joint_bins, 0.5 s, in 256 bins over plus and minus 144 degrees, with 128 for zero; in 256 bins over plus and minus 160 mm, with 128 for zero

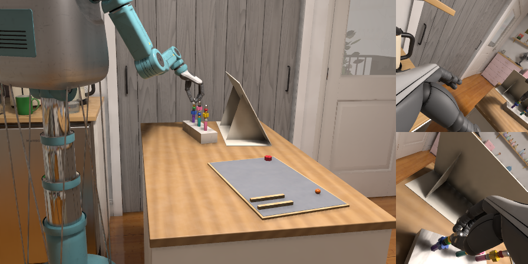R joints 14 22 -10 88 -12 -90 77, 446 -407 156, 1 1 -100, 33 -94 -1, 5, tips 15 38 124, 23 57 125, 6 57 125. L joints -19 29 20 111 96 -67 12, 326 252 299, -8 -92 -37, -99 4 12, 96, tips 15 12 123, 21 -106 124, 4 -106 125. Torso joints 586. Base. Camera -1132 -957 463, 91 31 -27, 32 -95 2

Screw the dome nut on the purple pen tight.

148 117 139 96 118 114 164 0 128 128 128 128 128 128 128 128 128 128 128 128 128 128 128 128 255 128 128 128 128 128 128 128 128 128 127 128 128 128
